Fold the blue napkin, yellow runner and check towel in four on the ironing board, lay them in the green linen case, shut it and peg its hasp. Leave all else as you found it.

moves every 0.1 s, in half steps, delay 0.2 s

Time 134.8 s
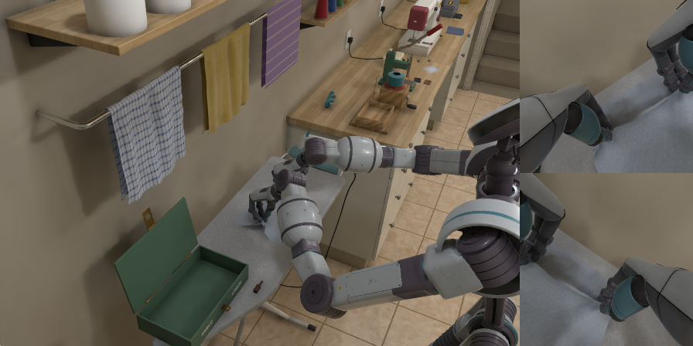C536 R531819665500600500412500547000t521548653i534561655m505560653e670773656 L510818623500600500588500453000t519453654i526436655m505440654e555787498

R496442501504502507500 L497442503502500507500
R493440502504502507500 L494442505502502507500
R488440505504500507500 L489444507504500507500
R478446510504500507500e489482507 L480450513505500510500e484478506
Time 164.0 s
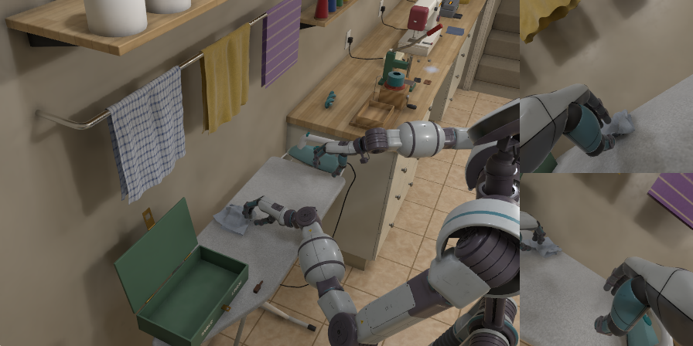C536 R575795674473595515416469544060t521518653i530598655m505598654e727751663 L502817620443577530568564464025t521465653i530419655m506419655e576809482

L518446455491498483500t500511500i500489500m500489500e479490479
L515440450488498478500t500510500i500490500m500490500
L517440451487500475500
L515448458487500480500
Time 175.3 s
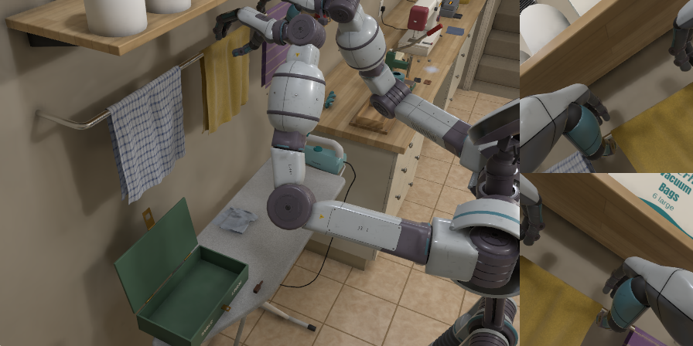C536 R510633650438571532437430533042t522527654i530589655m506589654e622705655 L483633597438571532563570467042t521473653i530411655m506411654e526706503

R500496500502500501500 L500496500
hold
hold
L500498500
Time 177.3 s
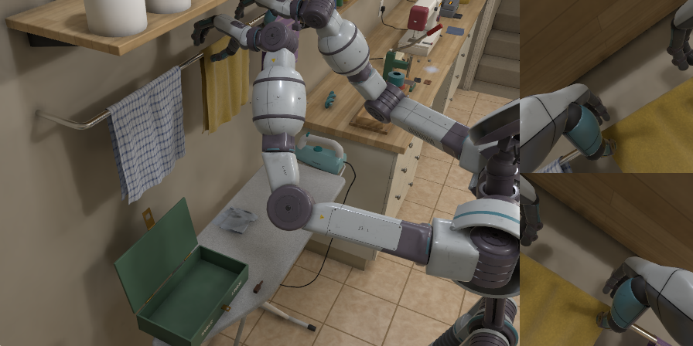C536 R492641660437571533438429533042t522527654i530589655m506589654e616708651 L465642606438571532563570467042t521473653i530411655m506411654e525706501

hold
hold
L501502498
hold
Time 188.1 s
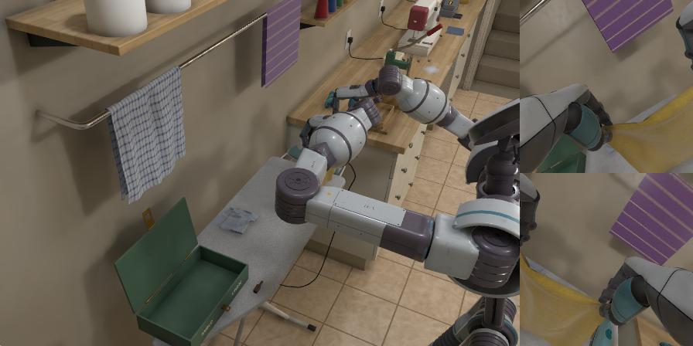C536 R582740682478597512414475545000t521543653i530560654m506558653e716751666 L553740629477597512586526456000t521452652i530435654m506435652e529704511

R510564495i500483493 L511564493500502500500i500515494m500503499e497532495
R505568497t504524491 L506568495e496532493
R498566501 L496566499t504478492i500516494m500503499e498532493
R483562507 L481562507501500498500e499534496
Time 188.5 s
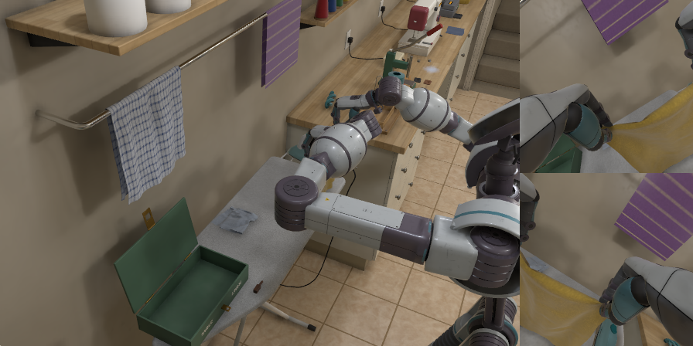C536 R584752681478597512414475545000t521543653i531560654m506557653e721755663 L555752627477597512585526455000t520452652i529435654m506436652e529710511

R468556516 L468558516m500504499e500530494
R456556520 L458556521t504477491i499516493e499528496
R453554524501502502500 L453554524i499517493e501526496
R453554524 L453554524m501504498e501528498
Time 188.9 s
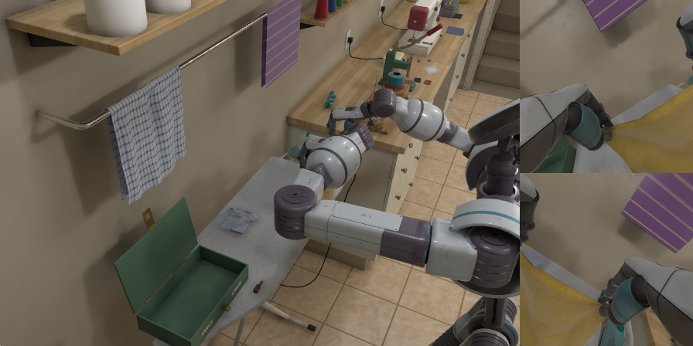C536 R581763683478597512414475545000t521543653i532558654m506557653e721761660 L552763629478597512586525455000t520453652i530436654m506437652e529717510

R453552524 L453552524e502526499
R451550523 L453552526t504476491e504524501
R449548524 L450548527e504522501
R446544528 L448546526e505522504
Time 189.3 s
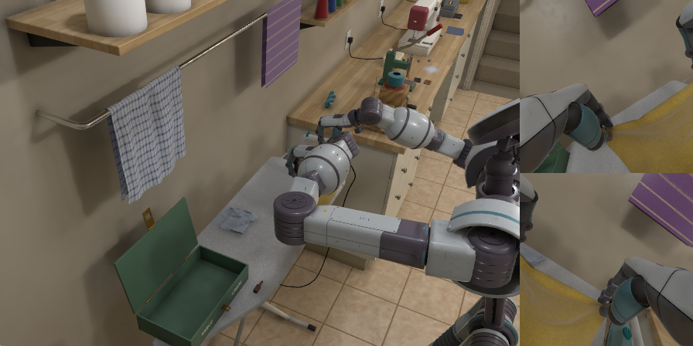C536 R570776689477597512415474545000t521543653i532558654m506557653e713769658 L541776634478597511586525455000t520453653i529436655m506438652e529722510

R445542530 L444542527e505520506
R441534528 L441532530e506516508
R441530530 L441530530e507514511
R438526532 L438526532e509512513
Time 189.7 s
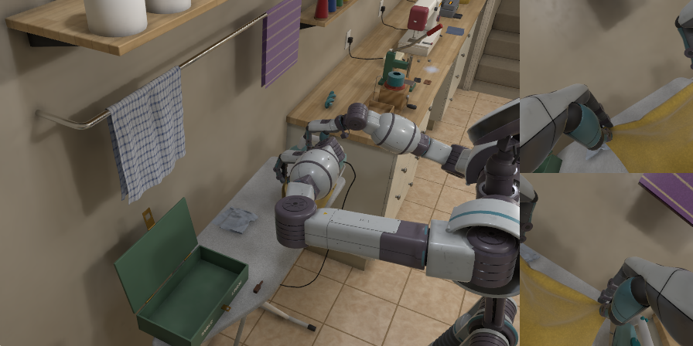C536 R560784694477597512415474545000t521543653i532558654m506557653e702774657 L532784640478597511586525455000t520453653i529436655m506437653e530726511

R436522533 L436522533e510510516
R436522533 L436522533e509510517
R443520529 L443522531e509510517
R478520512503500503500 L477518514503500505500
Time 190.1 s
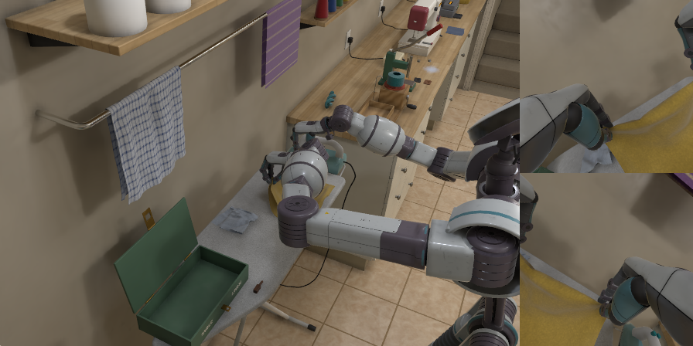C536 R545790701477597512415475545000t521543653i532558654m506557653e688777655 L517790647478597511586525455000t520453653i529436655m506437653e532729514

R517514493504500507500 L517512493506500508500
R553510476505500510500 L552510474506500508500
R567510466505500510500 L567510466505500510500e494514479
R567518464504500507500 L568516468504500507500e496512484
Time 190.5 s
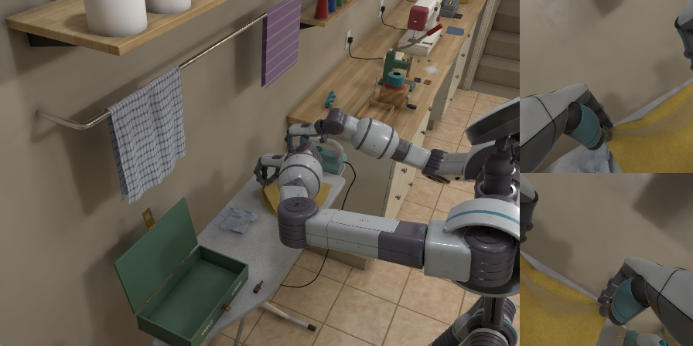C536 R543794703475596513415472545000t521543653i532558654m506557653e683779654 L514794649475596513585528456000t520453653i529436655m506437653e533731516

R562526468503500505500 L559524470503500505500e498516487
R554536472 L554536472e501522490
R552540474 L554538474499500502500e504526495
R552540474i496486494 L554538474e506524495
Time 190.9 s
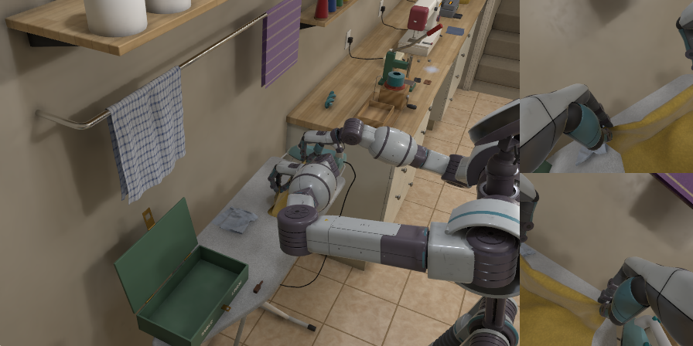C536 R556798696470594517417466544000t521543653i532558654m506557653e701782651 L527798642470594517583534456000t520453653i529436655m506437653e532735512

R554540474 L554538474e505526497
R547540474 L549540475e507526498
R542542479498500501500 L542542477e507528498
R532540483 L532540483e509524498
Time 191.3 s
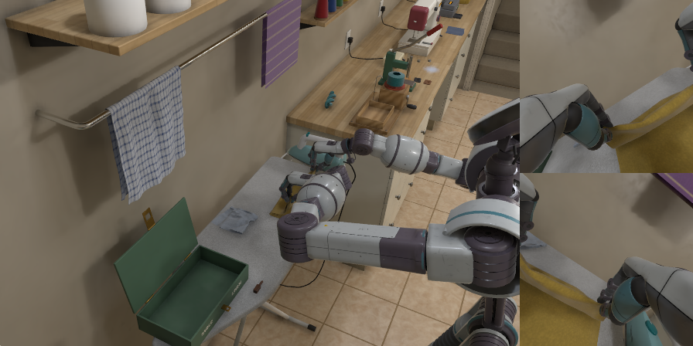C536 R567806690470594517417466544000t521544653i533558653m506558653e714783648 L538806636470594517583535456000t520453653i529436655m506437653e533740510

R527542485 L527542487e508526500
R522542488 L524542488e508524500
R522542490 L522542490e508524500
R517532491 L517534491e508520500
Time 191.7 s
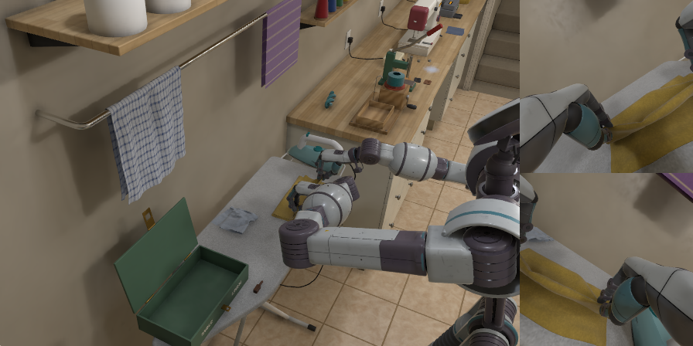C536 R573815687469594516417465544000t521544653i533558653m506558653e723785644 L545815633470594516583534456000t520453653i529436655m506437653e534745510

R512524493t503523492i495487494 L512524493
R507514496t502516495i496494497m500501499 L507512496t503484494i500510495m500499499
R502506499t502503498i498508500m500512500 L502506499t502499498i501496499m500490501
Rt502494501i501516502m500513500 Lt501509500i501486501m500486501
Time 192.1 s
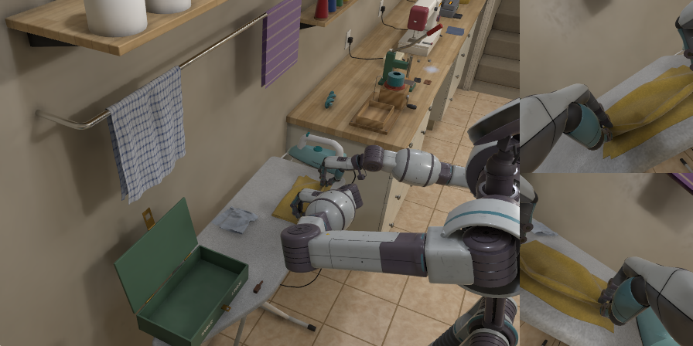C536 R577821685469594516417466544000t520544653i530560654m506558653e727787640 L548821631470594516583534456000t520453653i529436655m506437653e536750510

Rt502490501i500517501m500518501 Lt501512501i500485500m499485502
Ri500515500 Lt500511502m499492502
Rt500496501i500506499m500507501 Lt500505501i500496500m500497501
Lt500501500
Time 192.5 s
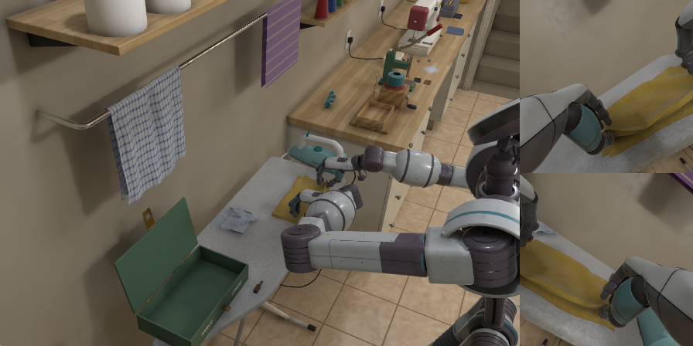C536 R577822685469594516417466544017t521539653i530576655m506576654e727787640 L548821631470594516583534456019t521461653i530422655m506422654e536750510

Ri500499500 Li500501500
hold
Rm500499500
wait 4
R498500499 L498500499
hold
hold
hold
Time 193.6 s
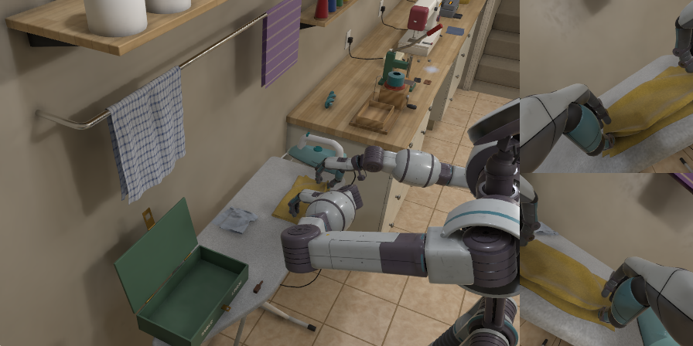C536 R577821685469594516417466544022t521536654i530579654m506579654e727787640 L548821631470594516583534456022t521463653i530421654m506421655e536750510

R505484497t500498500i500503500m500503500 L505486497t500504500i500496500m500496500
R510468495t500494500i500506500m500507500 L510468495t500508500i500493500m500492500
R511452491t500491499i500509500m500510500 L511450491t500509500i500491500m500491500e489474497
R506444479i500507500 L506444481e483468489
R485434454502498501500 L483434453499500502500e469460457
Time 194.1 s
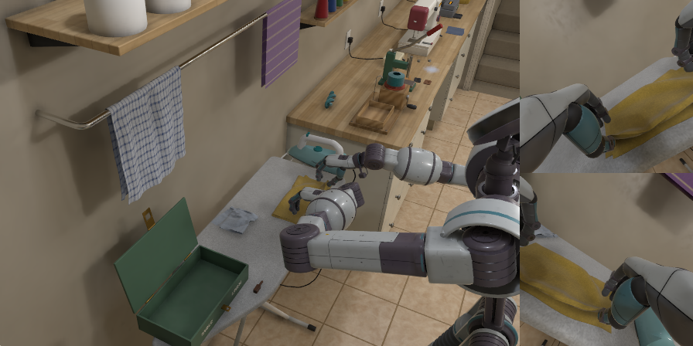C536 R578817684469594516417465544030t521533654i530583654m506584654e728786641 L549817630470594516583534456033t521468653i530416654m506415655e536749509

R458428425503498503500 L458430423501500502500e458454423
R441424403503500503500 L441424405503500505500e453446398
R437420396503500503500 L437424398e458446389
R437420396503500505500 L437422398501498504500e464444385
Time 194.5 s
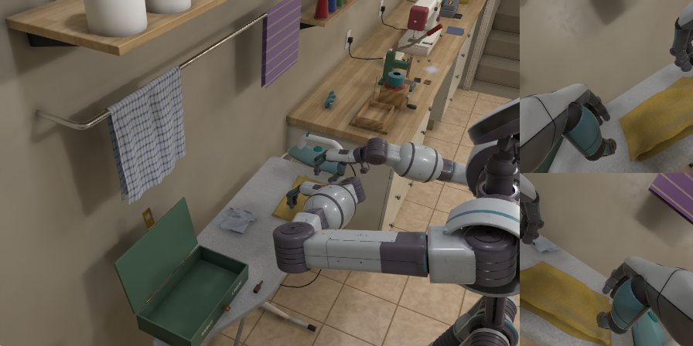C536 R573803673468593517417463543041t521527653i530589654m506589655e726786642 L545803619468593517582536456041t521473653i530411654m506411655e530741501

R440422401503500505500 L438422400501498504500e471444381
R440424401503500505500 L440424401501500504500e478444377
R438422400 L438424400503500505500e486444373
R437422396501500504500 L437424398e495446371
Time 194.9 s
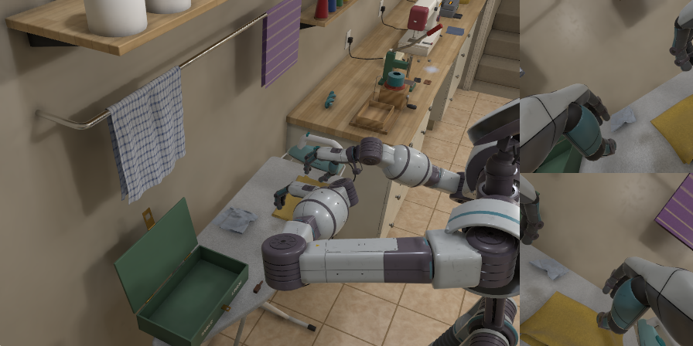C536 R560787652465592519419460543042t521527653i530589654m506589655e708794639 L532787598465592519581540457041t521473653i530411654m506411655e522730477

R439420398503500505500 L437422398501500504500e506446368
R439422398503500505500 L438422400501500504500e515448367
R441420399503498505500 L440420401503500505500e523452367
R441426399503498503500 L440424401503498503500e531458367
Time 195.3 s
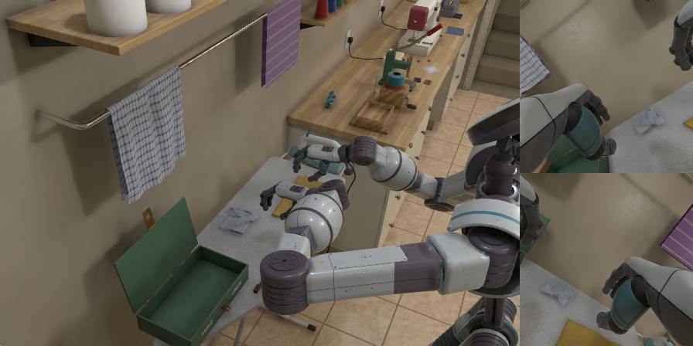C536 R547771631462590520420456542042t521527653i530589654m506589655e683799636 L518771577462590520579543458041t521473653i530411654m506411655e520719450

R438424400503500503500 L438424400503498505500e541462370
R438420400503500505500 L438420400503500505500e551462373
R439424398503500505500 L439426398501500504500e556470377
R441424399503500505500 L441426399503500505500e562478383
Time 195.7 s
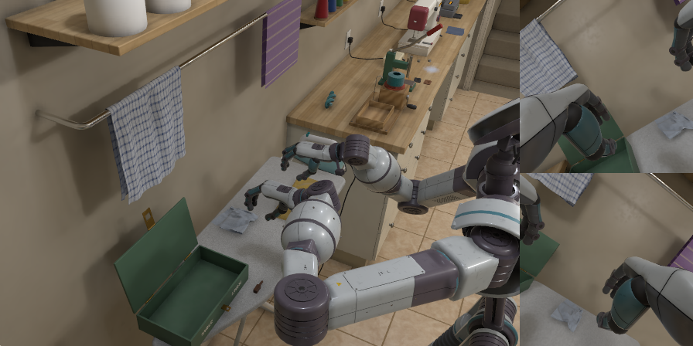C536 R535756613459589522421454541042t521527653i530589654m506589655e654797629 L507756559459588522578547459041t521473653i530411654m506411655e527710423

R441420399503500505500 L440420401e566480390
R441422399503500505500e382440456 L438422400503500503500e570484398
R439426398503500505500e389420473 L440426401503500505500e569490408
R438420400505500506500e395416467 L440422401503500505500
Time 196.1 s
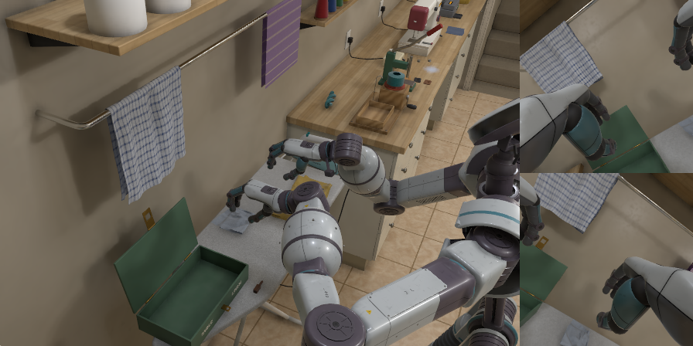C536 R521738589456587523423450540042t521527653i530589654m506589655e627790619 L493738536456587523577550460041t521473653i530411654m506411655e539704398

R439420403503500505500e402426445 L439420403503500505500
R442422409503498505500e409432435 L440420409505500506500
R441416418502498507500e418428438 L439416417505500506500
R442410430502500507500e428414455 L439410432503500505500
